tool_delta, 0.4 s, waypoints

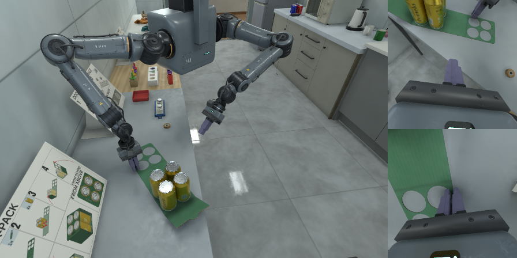R -292 770 664, 12 98 -17, -82 0 -58, 9. L 22 660 786, -57 71 -42, -60 0 80, 0. Base. Camera 784, -2 63 77, 100 2 0

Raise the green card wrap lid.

R501500498500501500497 L500500500500500500501 B500500500
